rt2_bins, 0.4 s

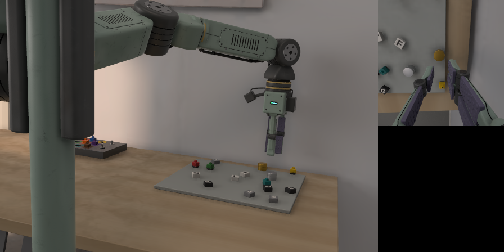R 848 -269 791, 0 0 -100, 100 -7 0, 25. Base. Camera -241 -390 1027, 94 30 -18, 32 -95 6

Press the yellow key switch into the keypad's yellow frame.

0 128 91 115 128 128 128 202 128 128 128
